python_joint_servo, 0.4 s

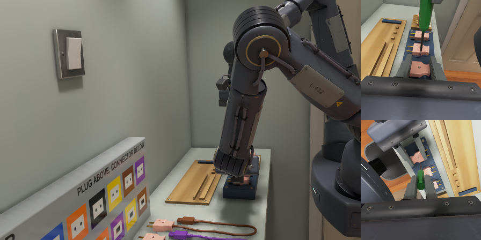R joints -55 30 -25 105 -6 59 -34, 377 -18 182, 0 0 -100, 94 -35 0, 15. L joints 17 48 13 121 65 41 21, 376 5 75, 1 -92 -40, -100 -1 0, 36. Torso joints 514. Base. Camera 269 1054 417, 25 -95 -18, -97 -25 -5
right.servo_j([-0.959, 0.523, -0.435, 1.826, -0.102, 1.022, -0.592])
right.gripper.move(0.015)
left.servo_j([0.299, 0.832, 0.225, 2.104, 1.143, 0.707, 0.370])
left.gripper.move(0.036)
torso.move(0.514)
base.move(0.000, 0.000, 0.000)

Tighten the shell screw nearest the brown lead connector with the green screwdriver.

right.servo_j([-0.816, 0.519, -0.222, 1.809, -0.207, 1.036, -1.338])
right.gripper.move(0.000)
left.servo_j([0.300, 0.834, 0.225, 2.104, 1.143, 0.707, 0.369])
